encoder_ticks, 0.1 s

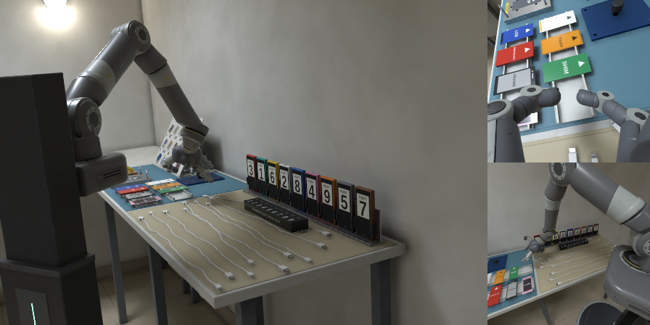R joints -9 51 -16 105 -61 -58 160, 710 128 107, 45 61 -65, 65 -73 -22, 20, tips 0 -23 158, 30 124 157, 0 21 160, -30 122 160. Torso joints 868. Base. Camera -991 -1081 537, 86 47 -19, 46 -88 -7
1950,2625,1866,3242,1352,1385,3869,20,0,-23,158,30,124,157,0,21,160,-30,122,160,868,0,0,2048

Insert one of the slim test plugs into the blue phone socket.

1980,2611,1854,3231,1305,1363,3899,19,0,-25,158,30,124,157,0,20,160,-30,125,156,868,0,0,2048
